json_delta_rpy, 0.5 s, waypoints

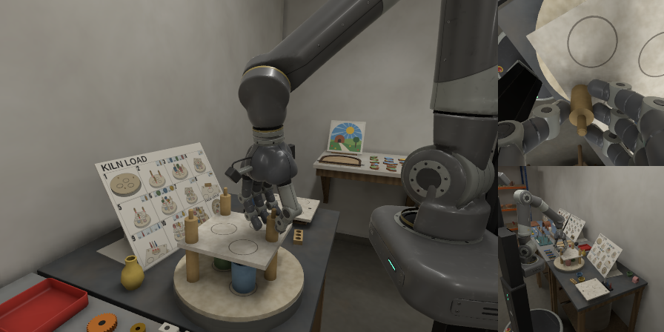R 383 3 186, -8 -17 -98, 71 -70 7, 23, tips 0 -24 176, 30 16 177, 0 23 179, -30 16 177. Base. Camera 361 559 441, 13 -96 -24, -99 -14 2

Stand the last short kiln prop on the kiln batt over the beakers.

{"arm": {"position": {"x": 0.2, "y": -0.1, "z": 8.8}, "rotation": {"roll": -0.1, "pitch": 0.1, "yaw": -0.6}, "grip": 0.28, "thumb": {"thumb_x": 0.0, "thumb_y": -12.8, "thumb_z": 0.0}, "index": {"index_x": 0.0, "index_y": 15.7, "index_z": 1.0}, "middle": {"middle_x": 0.0, "middle_y": 12.2, "middle_z": -0.8}, "ring": {"ring_x": 0.0, "ring_y": 15.7, "ring_z": 1.0}}, "base": {"forward": 0.3, "left": 0.0, "turn_left": 0.0}}
